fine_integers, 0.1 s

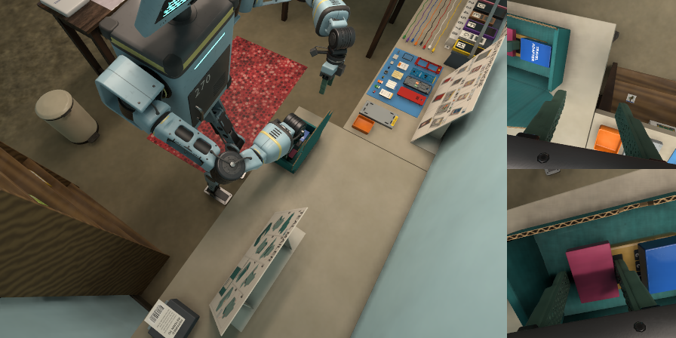R 416 25 30, -1 0 -100, 11 99 0, 54. L 440 285 192, 3 -21 -98, 10 97 -21, 59. Base. Camera 586 -521 1120, -22 34 -92, 87 50 -3
41625,2543,3031,-1686,-31308,46,5400,44011,28476,19245,1476,30795,-3240,5907,0,0,0

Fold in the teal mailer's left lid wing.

41722,2525,6031,-1696,-31310,73,5401,44002,28456,19218,1468,30793,-3270,5907,-1,1,0
